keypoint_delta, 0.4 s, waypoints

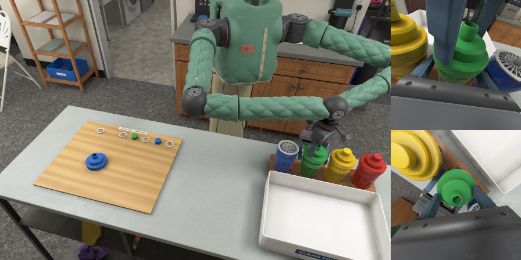R 501 808 777, 0 100 0, -76 0 -65, 77. L 502 870 777, -24 34 -91, -97 0 25, 92. Base. Camera 987, 1 67 74, 100 -1 0

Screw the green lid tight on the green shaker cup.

R500502500481501516517501483 L500500500 B500500500
